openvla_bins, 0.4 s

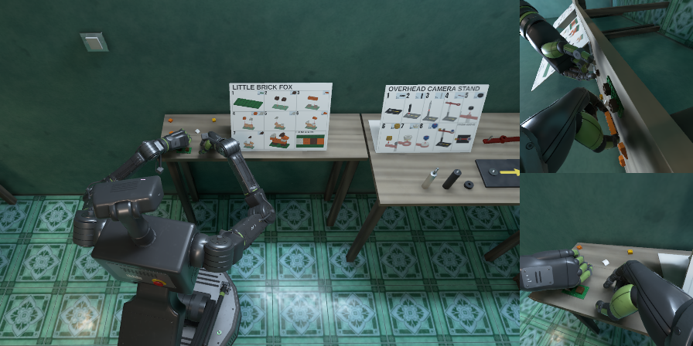R -255 -112 1625, -65 41 64, 3 -83 55, 16, tips 15 25 125, 16 68 125, 6 44 74, -10 40 66, -21 39 60. L -350 -165 1671, -7 -42 90, -100 8 -4, 30, tips 15 -12 124, 15 -70 125, 7 -45 63, -10 -43 56, -22 -42 51. Base. Camera 2108, 0 -55 -84

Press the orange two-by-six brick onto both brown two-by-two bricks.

128 128 128 128 128 128 42 128 128 128 128 128 128 128 128 128 128 128 128 128 128 128 128 129 128 136 127 128 39 128 128 128 128 128 128 128 128 128 128 128 128 128 128 128 128 128 128
